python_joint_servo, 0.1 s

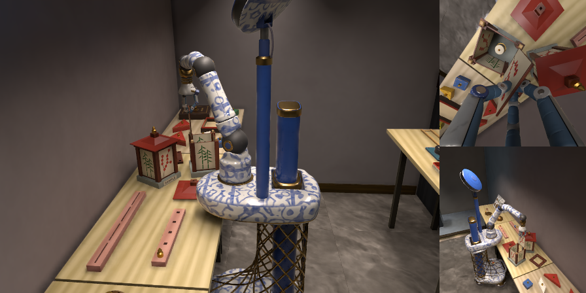R joints 28 24 -38 82 15 79 -80, 335 -386 355, 1 1 -100, 97 24 1, 0, tips 0 -10 146, 5 4 145, -5 4 146. Torso joints 578. Base. Camera -64 1435 920, 12 -91 -39, -99 -12 -3
arm.servo_j([0.484, 0.416, -0.663, 1.438, 0.268, 1.380, -1.405])
arm.gripper.move(0.000)
arm.move_thumb(0.000, -0.010, 0.146)
arm.move_index(0.005, 0.004, 0.145)
arm.move_middle(-0.005, 0.004, 0.146)
torso.move(0.578)
base.move(0.000, 0.000, 0.000)

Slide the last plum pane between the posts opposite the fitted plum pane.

arm.servo_j([0.484, 0.418, -0.662, 1.444, 0.269, 1.372, -1.406])
arm.gripper.move(0.039)
arm.move_thumb(0.000, 0.019, 0.125)
arm.move_index(-0.028, -0.016, 0.113)
arm.move_middle(0.028, -0.016, 0.112)
